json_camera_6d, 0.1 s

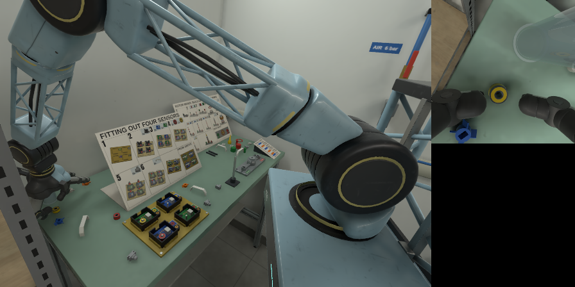R -560 214 739, -26 75 61, 18 -58 79, 32, tips 0 -29 158, 30 124 157, 0 26 160, -30 125 157. Base. Camera 584, 8 -90 -43
{"arm": {"position": [-0.560, 0.214, 0.739], "rotation": [-0.948, -0.317, -0.014, 0.183, -0.583, 0.792], "gripper": 0.032, "thumb": [0.000, -0.029, 0.158], "index": [0.030, 0.124, 0.157], "middle": [0.000, 0.026, 0.160], "ring": [-0.030, 0.125, 0.157]}, "base": [0.000, 0.000, 0.000]}

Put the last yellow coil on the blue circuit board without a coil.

{"arm": {"position": [-0.560, 0.227, 0.744], "rotation": [-0.948, -0.317, -0.015, 0.183, -0.583, 0.792], "gripper": 0.032, "thumb": [0.000, -0.029, 0.157], "index": [0.030, 0.124, 0.157], "middle": [0.000, 0.026, 0.160], "ring": [-0.030, 0.125, 0.157]}, "base": [0.000, 0.000, 0.000]}
